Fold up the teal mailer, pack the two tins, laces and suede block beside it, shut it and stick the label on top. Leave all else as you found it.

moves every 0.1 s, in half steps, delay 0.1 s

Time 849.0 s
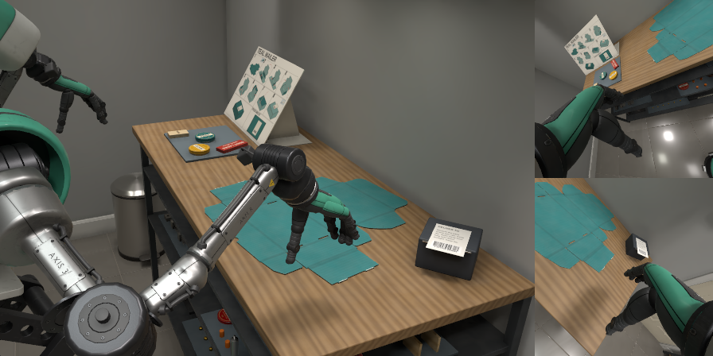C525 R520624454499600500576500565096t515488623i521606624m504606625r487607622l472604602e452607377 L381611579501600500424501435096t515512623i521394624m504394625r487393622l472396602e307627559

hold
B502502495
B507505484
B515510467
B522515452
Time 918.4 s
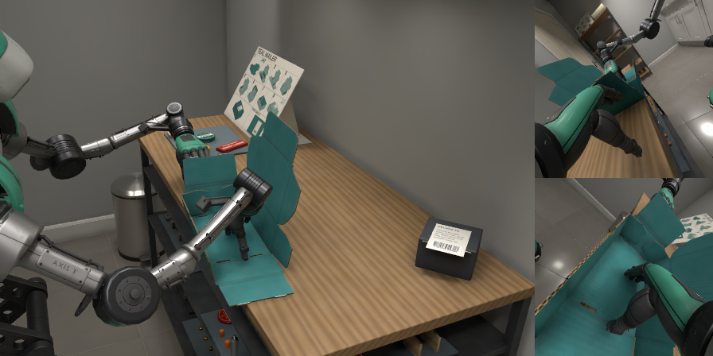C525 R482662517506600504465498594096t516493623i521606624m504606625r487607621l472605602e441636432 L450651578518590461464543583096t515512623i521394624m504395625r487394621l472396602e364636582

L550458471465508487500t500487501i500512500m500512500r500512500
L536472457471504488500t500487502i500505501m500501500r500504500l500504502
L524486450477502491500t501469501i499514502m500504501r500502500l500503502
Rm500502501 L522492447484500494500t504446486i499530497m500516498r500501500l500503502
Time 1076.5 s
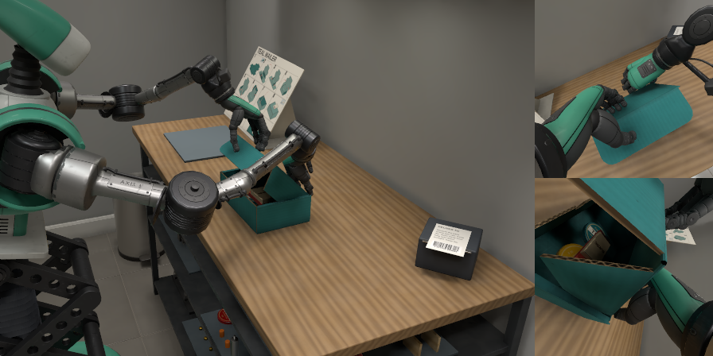C525 R524648563537591517460500592041t515518624i521574625m504575625r487576621l473577610e463613473 L488623568508594467406495466051t515486625i521420625m504420625r487419622l473417609e398611623

R498498504i501501500 L482534495520500448500m500499500
L491538497518500454500
L497540499515500461500t500500499
L505538504510502469500
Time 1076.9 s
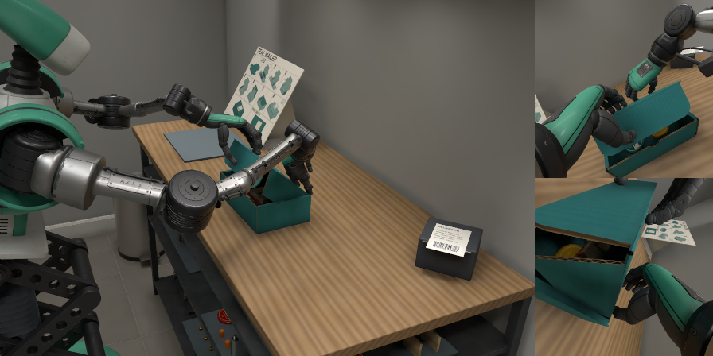C525 R523648564537591517459500591042t515518624i521575625m504575625r487576621l473577610e463613474 L485629568542589480412534467051t515486624i521420625m504419625r487419622l473417609e386621629

L509538506507502478500t499500500m500501500
L505530504503500493500
L499522498499500506500r500501500
Ri500501501 L492516496495500513500m500502499e506492501
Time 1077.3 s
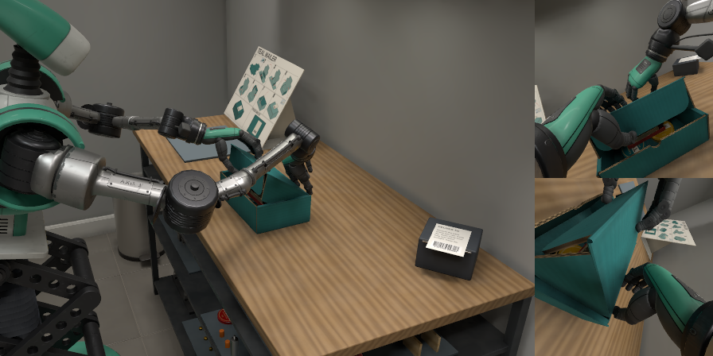C525 R523648564537591517459500591042t515518624i521575625m504575625r487576621l473577610e463613474 L487635568554582483418548470054t516488624i521420625m504418625r487418622l473417609e381626629

L488514493492500517500e507488503
L484516491491500523500t500493500i499503500r500501500l500504500
L483514490490500524500t501491500i499504500m500504500r500501500l500505500
L487516492490500524500r500501500
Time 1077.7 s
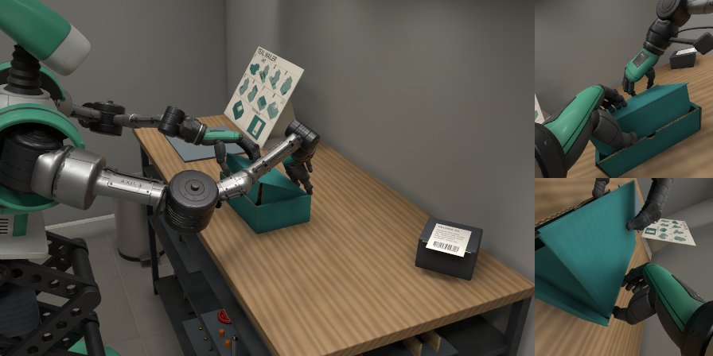C525 R523648564537591517459500591042t515518624i521576626m504575625r487576621l473577610e463613474 L484638567545587480413538468056t515489624i521420625m504416625r487416622l473418609e382625629

Ri500500499 L491518494491500526500i500502500l500502500
Ri500499499 L495520496491500523500r500501500
L499520498492500520500t500494499i500503500m500507500l500503500
L499518498t500493499i500504500r500501500l500504500
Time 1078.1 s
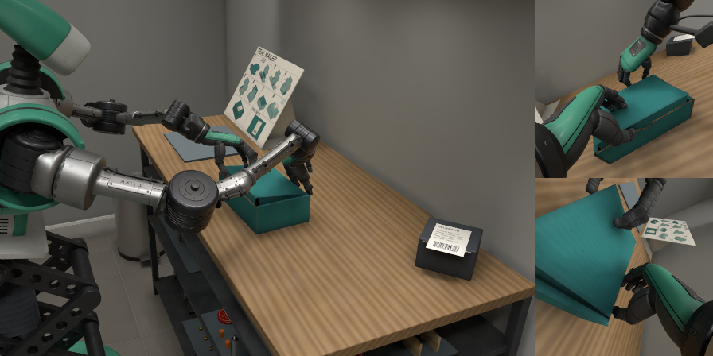C525 R523648564537591517459500591042t515518624i521575625m504575625r487576621l473577610e463613474 L482641566531592475408522466047t516483625i521423625m504417625r487414622l473422609e384624629

L499516498497500507500t500495499m500506499r500501500
L499514498m500504500l500504500
L500516500t499504500i500495500m500499500r500501500l500492500
L502516499r500501500
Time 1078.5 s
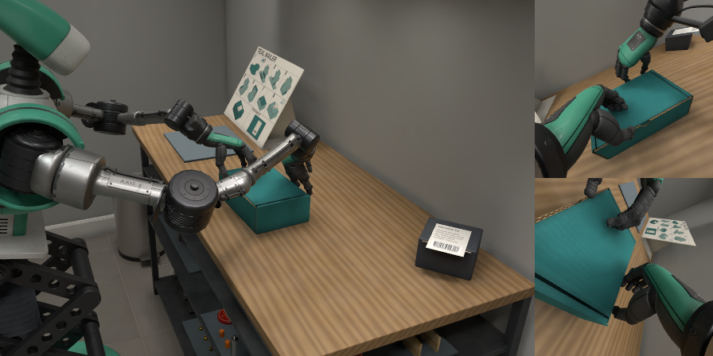C525 R523648564537591517459500591042t515518624i521575625m504575625r487576621l473577610e463613474 L482643566527593473407517466038t516478624i521427625m504422625r487412621l473426609e385624628

Lt499506501i500495500
hold
hold
Lt498506501i500499500
hold
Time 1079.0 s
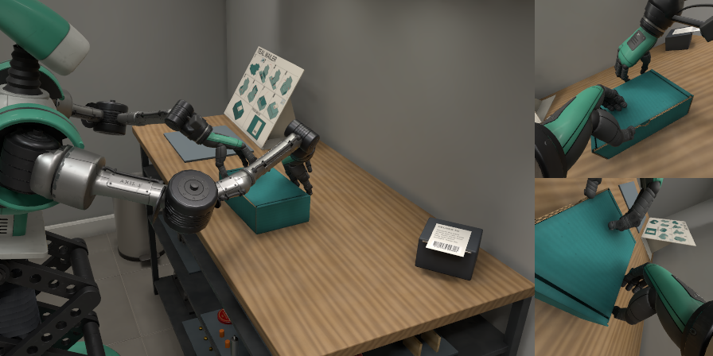C525 R523648564537591517459500591042t515518624i521575625m504575625r487576621l473577610e463613474 L482643566526593473407516466042t517479623i521421625m504421625r487413621l473417609e385624628

R503500501 Lt498507501
hold
R503502501
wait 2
R514476493t500497500i500503500m500503500r500503500l500503500 L498496501501500502500t499497500i500508500m500505500l500511500
R528452484t500492500i500509500m500509500r500508500l500507500 L498478504504504502500t500480496i500517498m500510499r500503500
R534430468t500486500i500514500m500514500r500514500l500513499 L496460519510512501500t501476494i500517497m500510498
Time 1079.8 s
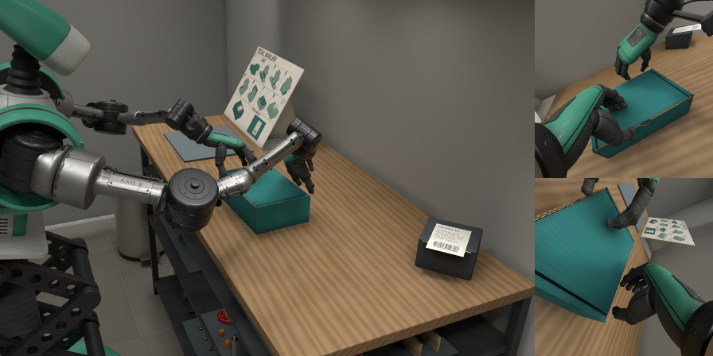C525 R526643562537591517459500591048t515516624i521578625m504578625r487579621l472580610e464611475 L481641566525593474407516467033t516475623i521429625m504425625r487414621l473426610e385623628

R528422452t500487500i500513500m500513500r500513500l500512498 L493452536517522500500t501479494i500512497m500508498r500504500l500504500e487458528
R525414437r500508500 L489452556526534499500t499511504i500497502m500500501l500501500
R521418435i500503500m500503500l500503499 L489454566532542500500t498513506i500497503m500502502r500507500l500504500
R513448455 L489456573534546501500r500512500
